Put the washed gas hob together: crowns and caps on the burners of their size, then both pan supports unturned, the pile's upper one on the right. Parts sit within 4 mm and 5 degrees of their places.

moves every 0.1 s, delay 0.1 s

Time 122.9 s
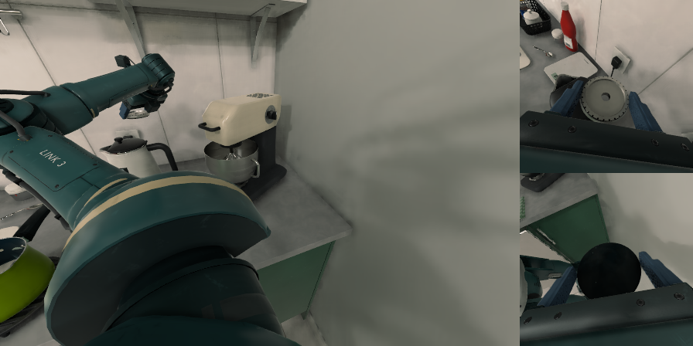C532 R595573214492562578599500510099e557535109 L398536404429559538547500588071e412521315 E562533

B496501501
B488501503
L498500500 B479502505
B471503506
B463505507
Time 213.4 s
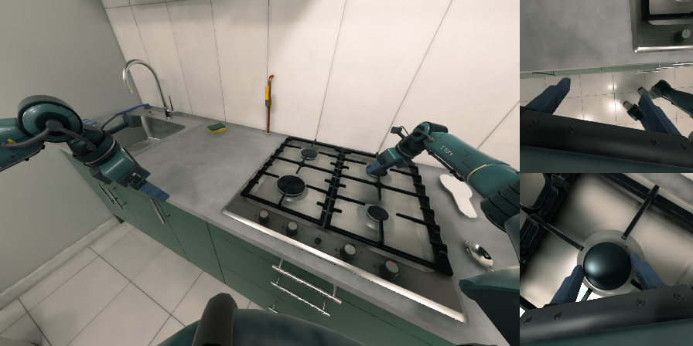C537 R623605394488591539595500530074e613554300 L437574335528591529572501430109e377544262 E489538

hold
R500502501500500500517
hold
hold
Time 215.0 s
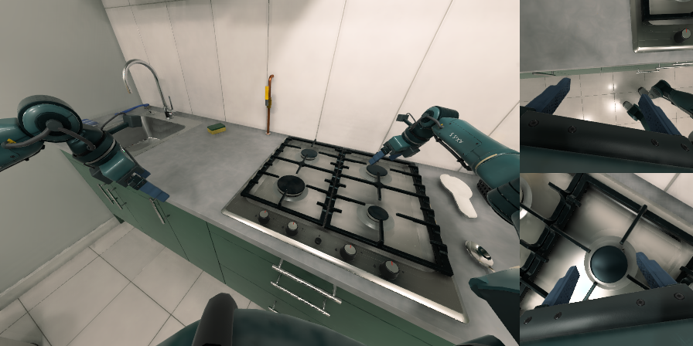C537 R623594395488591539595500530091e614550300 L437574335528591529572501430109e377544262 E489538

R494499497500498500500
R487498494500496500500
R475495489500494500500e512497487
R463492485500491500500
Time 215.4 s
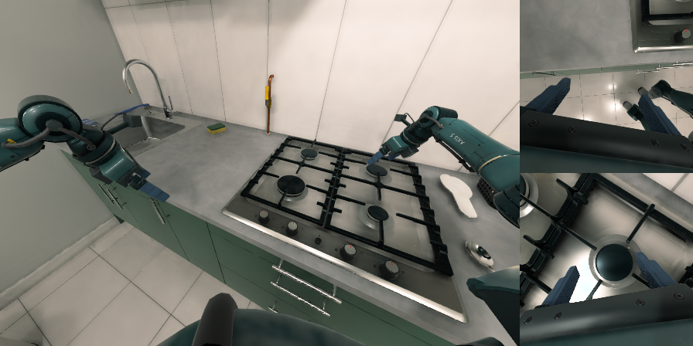C537 R617593392486591538594500535091e617550297 L437574335528591529572500430109e377544262 E489538

R454489480500489500500
R451489478500488500500
R449489478500487500500
R448489478499487501500
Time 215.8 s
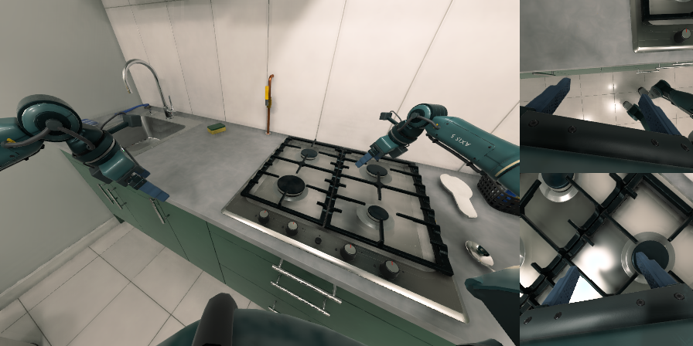C537 R600589385481591536588499548091e621548292 L437574335528591529572500430109e377544262 E489538

R447489478499487501500
R447489478500487500500
R448489478500487500500
R449489478499487500500
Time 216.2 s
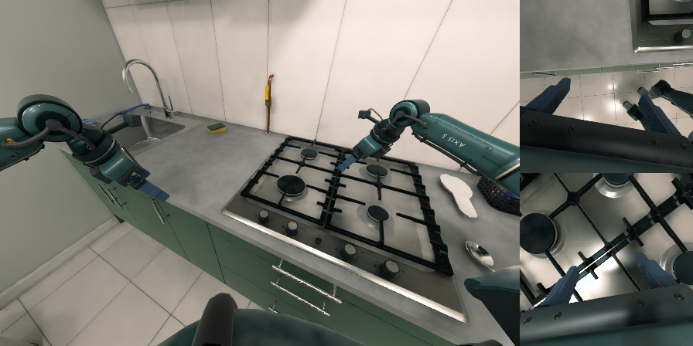C537 R578585376475591532577499563091e622548291 L437574335528591529572500430109e377544262 E489538

R449490478499487501500
R448490477500487501500
R449489478500488500500
R449489478500488500500
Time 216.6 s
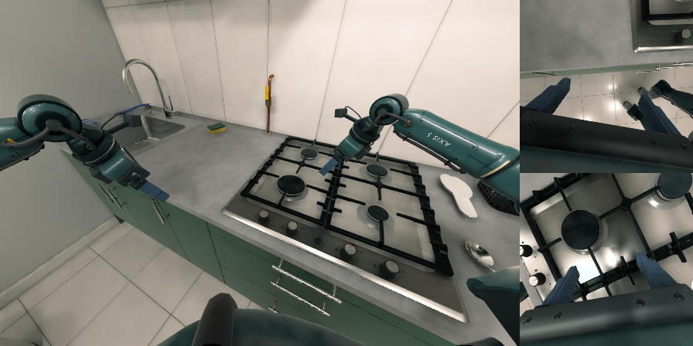C537 R557580367469591527565499576091e619549294 L437574335528591529572501430109e377544262 E489538

R448490478500487500500e484497519
R449490478500487500500e480498521
R453490479500488500500e480498520
R459492481499490501500e480500518
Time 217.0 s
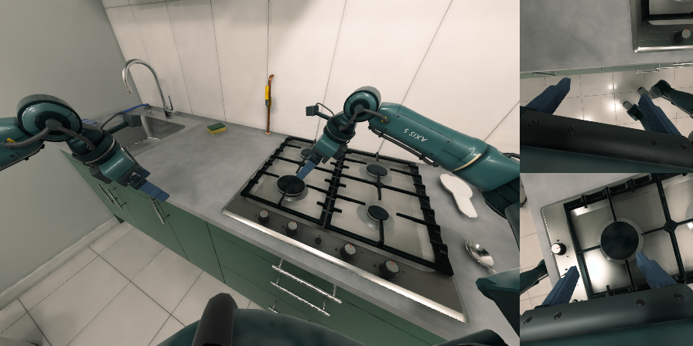C537 R535576358465591521550499587091e612549302 L437574335528591529572501430109e377544262 E489538

R471494486499493500500
R481495492500495500500
R491498497
R497500499
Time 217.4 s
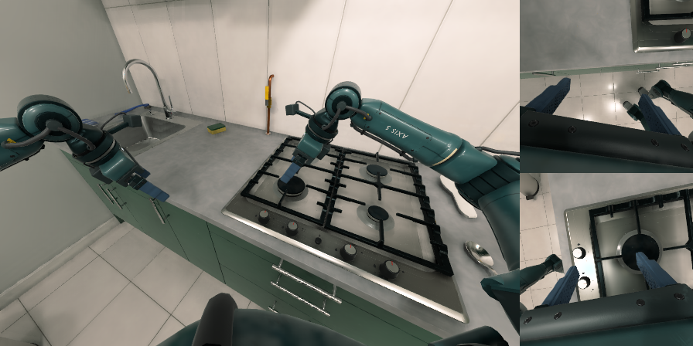C537 R524573353464592517541499591091e605548308 L437574335528591529572501430109e377544262 E489538

hold
hold
hold
hold
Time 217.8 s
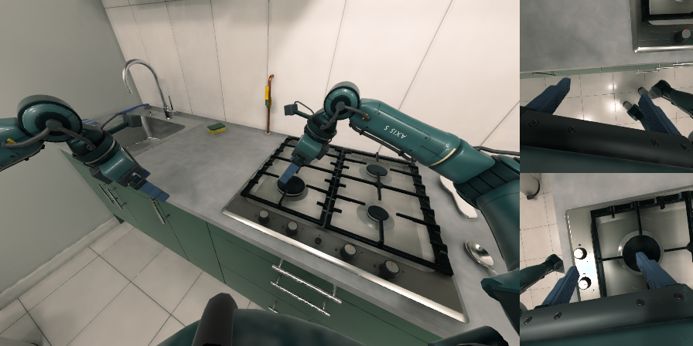C537 R523573353463591517541499591091e605548309 L437574335528591529572500430109e377544262 E489538

hold
hold
hold
hold
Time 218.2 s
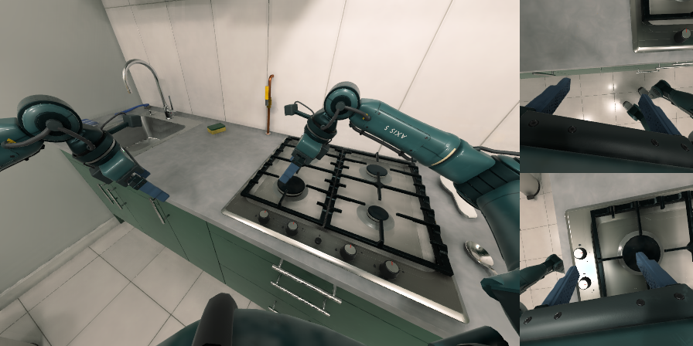C537 R523573353463591517541499591091e605548309 L437574335528591529572500430109e377544262 E489538

done
